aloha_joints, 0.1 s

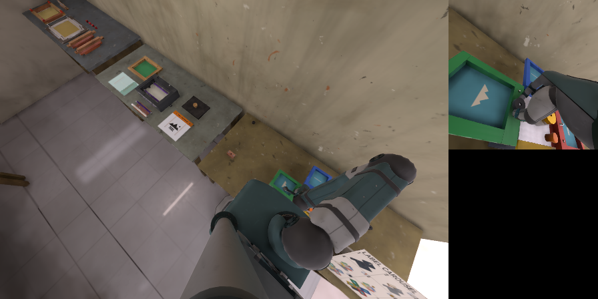R joints 16 83 128 -68 -2, 356 -68 942, -1 -2 -100, 97 -24 0, 11, tips 13 28 124, 17 63 125, 7 45 62. Torso joints 986. Base. Camera -18 210 1912, 27 24 -93, 66 -75 0
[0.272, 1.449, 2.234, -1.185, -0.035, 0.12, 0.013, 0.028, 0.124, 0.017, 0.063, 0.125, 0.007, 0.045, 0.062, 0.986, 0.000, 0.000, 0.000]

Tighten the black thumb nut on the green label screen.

[0.288, 1.453, 2.236, -1.191, 0.090, 0.00, 0.018, 0.050, 0.117, 0.019, 0.042, 0.117, 0.007, 0.045, 0.062, 0.986, 0.000, 0.000, 0.000]
